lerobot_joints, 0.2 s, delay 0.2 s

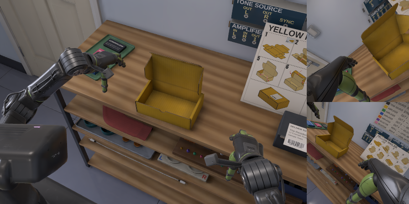R joints 81 88 -66 127 85 -55 32, 425 -291 925, 13 22 -97, 96 22 18, 96, tips 15 -12 123, 21 106 124, 4 106 125, -13 107 122, -28 103 103. L joints 64 35 -38 111 39 -100 43, 545 181 937, 17 0 -99, -99 2 -17, 96, tips 15 13 123, 21 -106 124, 4 -106 125, -13 -107 122, -28 -104 103. Torso joints 270. Base. Camera -51 -345 1704, 55 34 -76, 47 -88 -6
{"right_j1.pos": 80.6, "right_j2.pos": 88.4, "right_j3.pos": -66.2, "right_j4.pos": 126.8, "right_j5.pos": 84.7, "right_j6.pos": -55.0, "right_j7.pos": 31.9, "right_grip.pos": 100, "right_thumb_x.pos": 15.0, "right_thumb_y.pos": -12.1, "right_thumb_z.pos": 123.1, "right_index_x.pos": 20.9, "right_index_y.pos": 105.9, "right_index_z.pos": 124.1, "right_middle_x.pos": 3.5, "right_middle_y.pos": 106.5, "right_middle_z.pos": 125.1, "right_ring_x.pos": -12.7, "right_ring_y.pos": 107.1, "right_ring_z.pos": 121.7, "right_little_x.pos": -27.9, "right_little_y.pos": 102.7, "right_little_z.pos": 103.2, "left_j1.pos": 64.1, "left_j2.pos": 34.9, "left_j3.pos": -38.1, "left_j4.pos": 111.0, "left_j5.pos": 39.3, "left_j6.pos": -100.2, "left_j7.pos": 42.9, "left_grip.pos": 100, "left_thumb_x.pos": 15.2, "left_thumb_y.pos": 12.6, "left_thumb_z.pos": 122.9, "left_index_x.pos": 20.7, "left_index_y.pos": -105.9, "left_index_z.pos": 123.7, "left_middle_x.pos": 4.0, "left_middle_y.pos": -106.2, "left_middle_z.pos": 125.0, "left_ring_x.pos": -12.6, "left_ring_y.pos": -106.9, "left_ring_z.pos": 121.7, "left_little_x.pos": -27.7, "left_little_y.pos": -103.6, "left_little_z.pos": 102.6, "t1.pos": 270.1, "forward.pos": 0.0, "left.pos": 0.0, "turn_left.pos": 0.0}

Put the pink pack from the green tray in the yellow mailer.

{"right_j1.pos": 80.6, "right_j2.pos": 88.3, "right_j3.pos": -66.2, "right_j4.pos": 126.8, "right_j5.pos": 84.8, "right_j6.pos": -55.1, "right_j7.pos": 31.9, "right_grip.pos": 100, "right_thumb_x.pos": 14.9, "right_thumb_y.pos": -12.1, "right_thumb_z.pos": 123.2, "right_index_x.pos": 20.9, "right_index_y.pos": 106.0, "right_index_z.pos": 124.2, "right_middle_x.pos": 3.6, "right_middle_y.pos": 106.5, "right_middle_z.pos": 125.1, "right_ring_x.pos": -12.6, "right_ring_y.pos": 107.1, "right_ring_z.pos": 121.7, "right_little_x.pos": -28.4, "right_little_y.pos": 104.6, "right_little_z.pos": 101.9, "left_j1.pos": 62.3, "left_j2.pos": 45.8, "left_j3.pos": -32.5, "left_j4.pos": 110.9, "left_j5.pos": 41.5, "left_j6.pos": -97.7, "left_j7.pos": 41.9, "left_grip.pos": 100, "left_thumb_x.pos": 15.1, "left_thumb_y.pos": 12.5, "left_thumb_z.pos": 123.0, "left_index_x.pos": 21.2, "left_index_y.pos": -105.9, "left_index_z.pos": 123.7, "left_middle_x.pos": 4.1, "left_middle_y.pos": -106.2, "left_middle_z.pos": 124.9, "left_ring_x.pos": -12.6, "left_ring_y.pos": -106.9, "left_ring_z.pos": 121.7, "left_little_x.pos": -27.6, "left_little_y.pos": -104.1, "left_little_z.pos": 102.5, "t1.pos": 269.4, "forward.pos": 0.1, "left.pos": 0.0, "turn_left.pos": 0.0}
